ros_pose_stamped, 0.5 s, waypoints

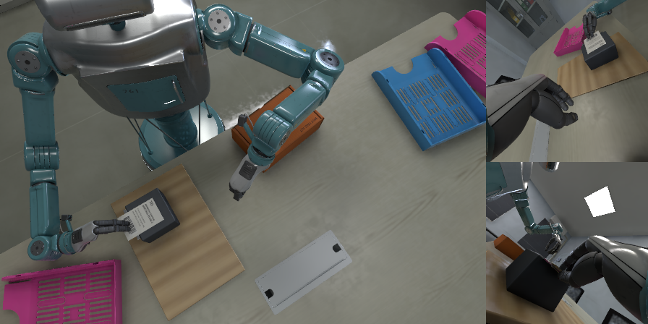R 541 -122 839, -2 88 -47, -2 47 88, 0, tips 15 39 123, 21 52 124, 4 53 126. L 502 232 917, -4 4 -100, -71 70 5, 16, tips 15 -32 124, 21 -62 125, 4 -62 125. Base. Camera 727 187 1744, -33 6 -94, 19 98 0
right_pose: {position: {x: 0.5408, y: -0.1219, z: 0.8388}, orientation: {x: 0.012, y: -0.856, z: -0.517, w: 0.005}}
right_gripper: {position: 0.0000}
right_thumb: {thumb_x: 0.0154, thumb_y: 0.0387, thumb_z: 0.1235}
right_index: {index_x: 0.0206, index_y: 0.0519, index_z: 0.1244}
right_middle: {middle_x: 0.0042, middle_y: 0.0527, middle_z: 0.1257}
left_pose: {position: {x: 0.5022, y: 0.2318, z: 0.9175}, orientation: {x: 0.385, y: -0.923, z: -0.024, w: 0.011}}
left_gripper: {position: 0.0157}
left_thumb: {thumb_x: 0.0147, thumb_y: -0.0315, thumb_z: 0.1242}
left_index: {index_x: 0.0210, index_y: -0.0623, index_z: 0.1255}
left_middle: {middle_x: 0.0042, middle_y: -0.0621, middle_z: 0.1251}
base: {forward: 0.0000, left: 0.0000, turn_left: 0.000}

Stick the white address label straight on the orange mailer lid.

right_pose: {position: {x: 0.5408, y: -0.1219, z: 0.8378}, orientation: {x: 0.009, y: -0.857, z: -0.515, w: 0.003}}
right_thumb: {thumb_x: 0.0162, thumb_y: 0.0512, thumb_z: 0.1188}
right_index: {index_x: 0.0205, index_y: 0.0442, index_z: 0.1219}
right_middle: {middle_x: 0.0048, middle_y: 0.0443, middle_z: 0.1222}
left_pose: {position: {x: 0.5023, y: 0.2313, z: 0.9173}, orientation: {x: 0.385, y: -0.923, z: -0.024, w: 0.011}}
left_thumb: {thumb_x: 0.0148, thumb_y: -0.0313, thumb_z: 0.1242}
left_index: {index_x: 0.0210, index_y: -0.0625, index_z: 0.1255}
left_middle: {middle_x: 0.0040, middle_y: -0.0626, middle_z: 0.1256}
base: {forward: -0.0003, left: 0.0005, turn_left: 0.000}
